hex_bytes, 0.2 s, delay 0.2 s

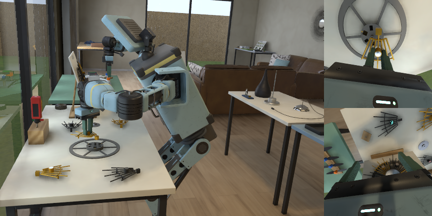R -335 341 2005, 0 100 0, 21 0 -98, 110. L -325 510 1352, -1 100 2, -58 1 -81, 18. Base. Camera 598, 1 27 96, 100 -5 0

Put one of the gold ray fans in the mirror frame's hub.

8008008008008008000006DB7F08C4801806775FFF800800800
